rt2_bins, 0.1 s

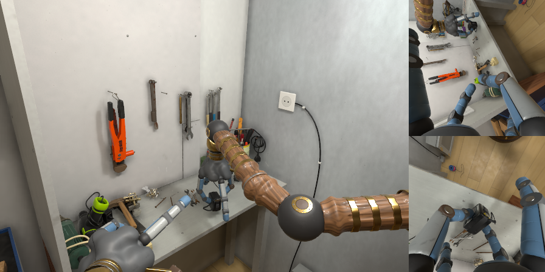R 787 -12 80, 0 0 -100, 39 92 0, 28, tips 0 -24 178, 119 0 176, 0 24 177, -124 0 174. L 601 410 250, 68 -59 -44, -68 -27 -69, 15, tips 0 17 179, 146 0 157, 0 -17 179, -141 0 162. Camera 144 607 694, 70 -61 -37, -65 -76 2

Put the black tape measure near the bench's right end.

0 129 116 128 128 128 132 238 128 128 128 127 128 128 128 128 128 128 128 128 128 128 128 128 128 128 235 128 128 128 128 128 128 128 128 128 128 128 128
